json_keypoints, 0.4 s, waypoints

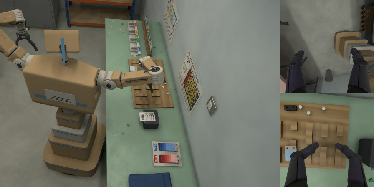R 255 -567 121, 10 -34 -93, -96 -29 0, 45, tips 0 -31 146, 0 30 147. L 290 413 235, 0 0 -100, 0 -100 0, 126, tips 0 75 146, 0 -74 147. Base. Camera -918 -448 1528, 62 -2 -79, 15 -98 15
{"right": {"points": [243.0, -525.9, 233.0, 285.9, -557.5, 120.7, 224.3, -576.5, 121.0], "thumb": [0.0, -31.0, 146.1], "index": [0.0, 30.1, 146.9]}, "left": {"points": [289.8, 412.7, 354.8, 289.7, 339.8, 234.7, 289.6, 485.9, 234.9], "thumb": [0.0, 74.6, 146.0], "index": [0.0, -74.1, 146.5]}, "base": [0.0, 0.0, 0.000]}

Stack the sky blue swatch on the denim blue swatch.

{"right": {"points": [360.5, -454.1, 223.6, 405.3, -483.7, 111.6, 344.3, -505.5, 111.7], "thumb": [0.0, -30.6, 146.0], "index": [0.0, 31.0, 146.8]}, "left": {"points": [290.0, 413.8, 354.2, 290.0, 340.7, 234.2, 289.9, 486.8, 234.1]}, "base": [-0.1, 0.0, 0.000]}
